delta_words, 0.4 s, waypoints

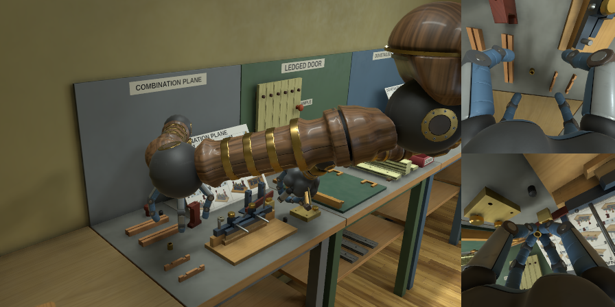R 205 640 1360, -32 74 59, -68 -62 40, 13, tips 0 -17 179, 16 0 179, 0 15 179, -16 0 179. L -148 614 1150, 0 100 0, 99 0 13, 129, tips 0 74 179, 74 0 179, 0 -74 179, -74 0 179. Base. Camera 728, 0 33 94, 100 -1 0

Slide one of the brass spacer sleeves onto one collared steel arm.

R left 8 up 1 near 77 tipaway 1 cw 10 tipleft 23 close 13t500508496i488500493m500486492r513500493 L right 0 close 1t500500500i500500500m500500500r500500500 B500500500
